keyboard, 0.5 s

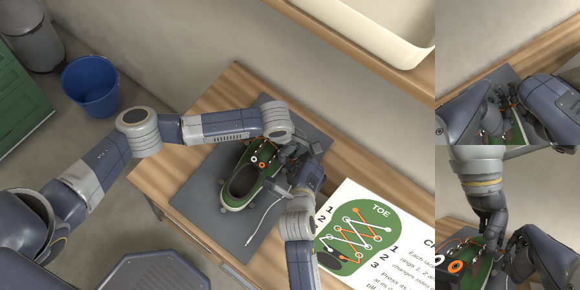R 270 902 307, -8 86 51, 66 -34 67, 0, tips 17 37 106, 20 52 108, 6 45 63, -10 43 56, -22 42 51. L 249 903 320, -2 92 -39, -67 -31 -68, 0, tips 17 -35 107, 18 -58 109, 6 -44 74, -10 -40 66, -22 -39 59. Base. Camera 1011, 6 93 37, 100 -6 0

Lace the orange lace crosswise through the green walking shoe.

L> d1 f1 s1 x1 thumb 0 1 -1 index 1 4 -2
